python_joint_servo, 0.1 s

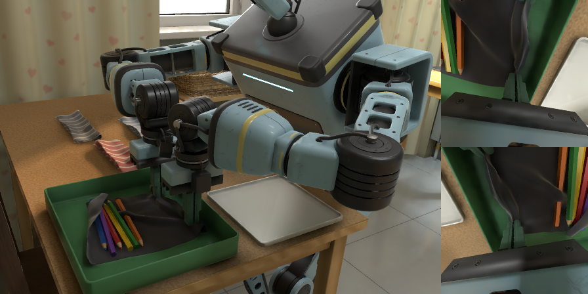R joints 119 15 -86 97 85 -92 0, 481 -4 28, -1 2 -100, 99 -12 -1, 2. L joints 119 34 -86 109 85 -93 -22, 484 124 28, 0 1 -100, -99 12 0, 2. Torso joints 279. Base. Camera 919 730 506, -58 -71 -40, -78 62 5
right.servo_j([2.074, 0.257, -1.501, 1.701, 1.484, -1.612, -0.007])
right.gripper.move(0.002)
left.servo_j([2.075, 0.588, -1.498, 1.905, 1.491, -1.620, -0.384])
left.gripper.move(0.002)
torso.move(0.279)
base.move(0.000, 0.000, 0.000)

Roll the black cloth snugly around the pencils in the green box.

right.servo_j([2.072, 0.260, -1.497, 1.693, 1.500, -1.621, -0.018])
right.gripper.move(0.000)
left.servo_j([2.069, 0.581, -1.494, 1.894, 1.514, -1.628, -0.387])
left.gripper.move(0.000)
